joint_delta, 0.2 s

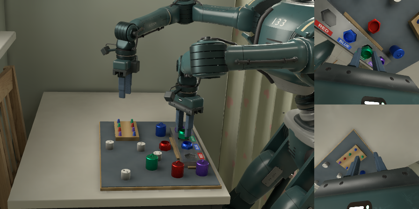R joints 91 42 -99 87 -89 82 -110, 518 -226 119, -1 0 -100, -43 -90 0, 40. L joints 89 9 -108 104 -96 72 -54, 346 -30 59, 0 0 -100, 50 -87 0, 31. Torso joints 356. Base. Camera 625 1305 622, -13 -93 -33, -99 12 5

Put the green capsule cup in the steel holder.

L496500496498496497502490 B500500500
